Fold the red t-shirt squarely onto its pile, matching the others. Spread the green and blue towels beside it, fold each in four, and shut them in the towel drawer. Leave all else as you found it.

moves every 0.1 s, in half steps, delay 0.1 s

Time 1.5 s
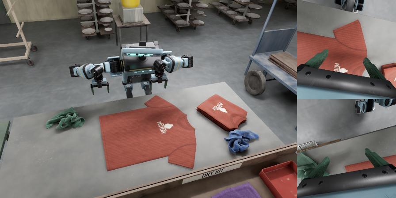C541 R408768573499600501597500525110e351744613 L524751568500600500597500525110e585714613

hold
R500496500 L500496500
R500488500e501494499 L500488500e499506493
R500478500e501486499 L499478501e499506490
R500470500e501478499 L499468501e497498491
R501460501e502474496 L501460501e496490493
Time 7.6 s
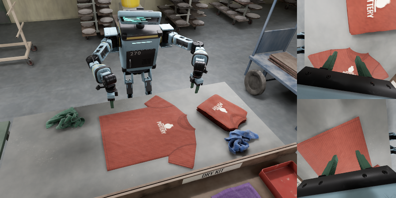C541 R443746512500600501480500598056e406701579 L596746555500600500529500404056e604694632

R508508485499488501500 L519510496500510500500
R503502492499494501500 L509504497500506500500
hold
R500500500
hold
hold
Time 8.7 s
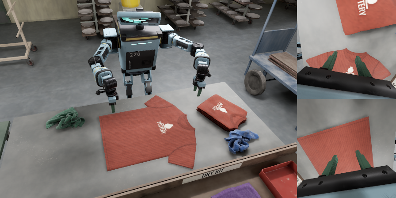C541 R444746499500600499475501597056e408701567 L597746545499600500526500403056e603694621

B552478504
B556477504
B559476504
B558476504
B554478504
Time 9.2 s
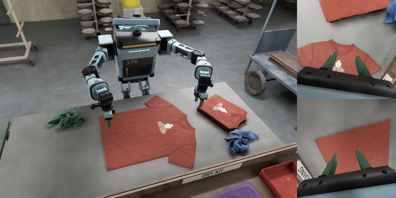C541 R442747465500600500474500596056e405701532 L595747512499600500527501404056e599694590

B548480504
B541483504
B532486503
B521491501
L500498506 B511496500
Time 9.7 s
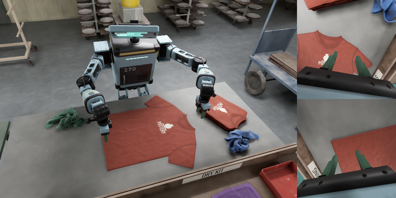C541 R441747442500600500472500596056e404701509 L593747491500600501528501404056e597694569

hold
hold
hold
R499502499
hold
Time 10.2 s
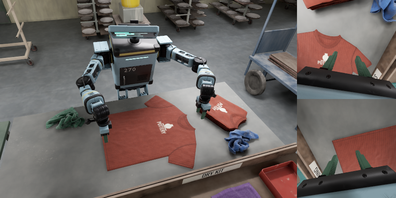C541 R441747442500600500472500596056e404701509 L593747491500600500528501404056e597694569

hold
hold
hold
hold
R500508500 L499508499
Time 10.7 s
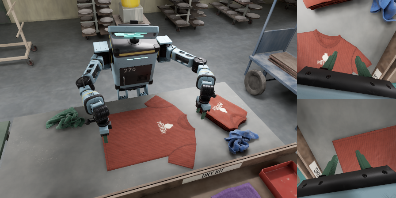C541 R441747442500600500472500596056e404701509 L593747491499600500528501404056e597694568

R499518501 L499518499
R499534501 L499534499
R499548501 L497548497
R497564503 L497562497
R497568503 L496568496
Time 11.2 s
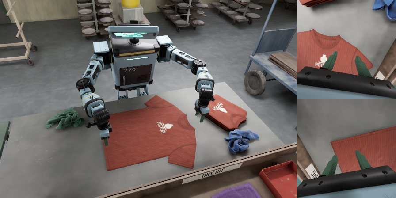C541 R441757442500600500473500596056e403706509 L593757491499600501528501404056e596700568

R496572504500498500500 L494572497
R496574504 L494574497
R497574503 L497574497
R497572503 L497572497e487528493
R497570503 L494570497499500499500e485526492
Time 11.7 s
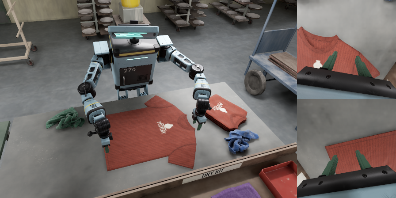C541 R440777443500600500472500596056e404716511 L592777490499600501528501404056e593709566

R497572506 L494570497e482532492
R498564504 L496564496e480532491
R496556504 L499556499e480528491
R499536501 L499536499
R500522500 L499522499
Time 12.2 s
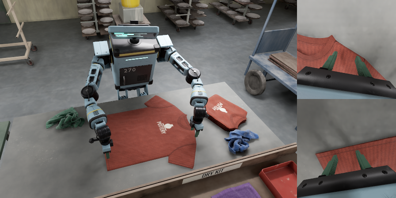C541 R439794444500600500472500596056e407723512 L591794489500600500528500404056e588717564

R499512501
hold
hold
L500500500
L500502500
R500502500
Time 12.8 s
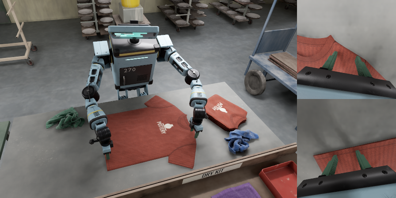C541 R439795444500600500472500596056e408723513 L591795489500600500528500404056e587718563

R500504500 L499504499
R501508499 L499508499
R500512497 L500512500
R499512499 L501512499
R497512500 L501512499
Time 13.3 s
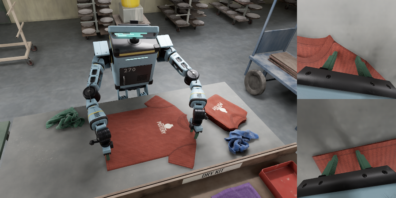C541 R439797444500600500472500596056e410724513 L591797489500600500529500404056e586719563

R499512499500498500497 L499512499
R499514499 L499512499
R499514499 L499510499
R497516500 L500506497500500500497
hold
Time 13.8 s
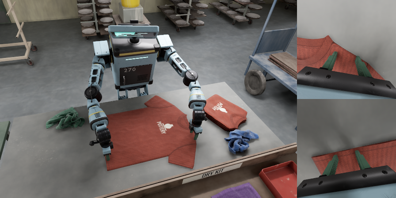C541 R439798443500600500471500596054e412724513 L590799489500600500528500404053e584720562

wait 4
R499514499 L500504497
R499512499 L500506497500500500503
R499510499
R499508499 L500508497
R499508499500500500503 L499508499500500500497
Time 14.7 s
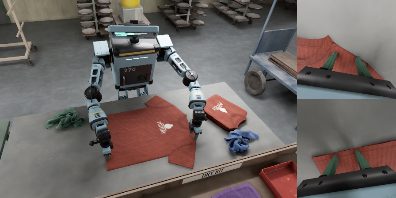C541 R439797443500600500471500596054e412724513 L590799489500600500528500404056e583720562

hold
hold
R497508500499500501497
hold
hold
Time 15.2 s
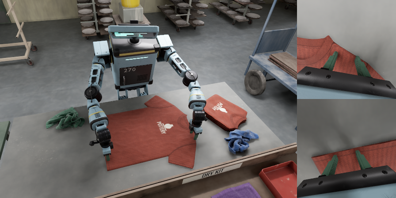C541 R439797443500600500471500596054e411724513 L590799489499600500528500404053e583720562

L500508497499500499503
R499508499500500500497 L500508497499500499497
R499508499500500500496 L500508500
hold
hold
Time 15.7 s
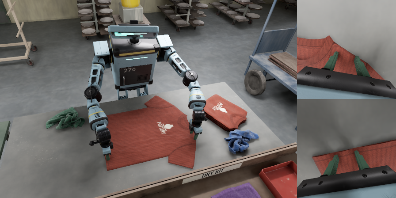C541 R439797443500600500471500596050e412724513 L590799489500600500528500404050e584720562

R500508500500500500496 L500508500500500500495
hold
R500508500500500500493 L501508499500500500493
hold
hold
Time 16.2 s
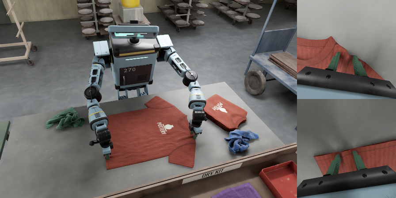C541 R439797443500600500471500596039e411724513 L590799489499600500528500404038e583720562

hold
R500508500500500500494 L501508499499500499494
hold
hold
R499508501500500500493 L500508500500500500494
